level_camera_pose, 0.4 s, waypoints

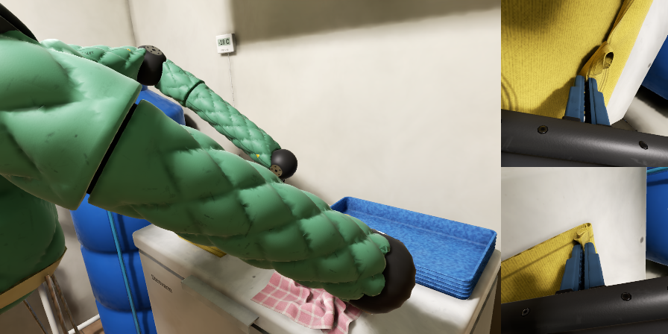R -231 479 929, -45 79 43, -56 -62 55, 3. L -27 475 1045, -44 79 43, -57 -61 55, 4. Base. Camera 504, -3 31 95, 100 10 0
R442620482455579543444438555003 L493619511456579543443439555004 B500500500

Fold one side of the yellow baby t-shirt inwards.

R441619483456580542443439555024 L493618512457580542442440555023 B500499500
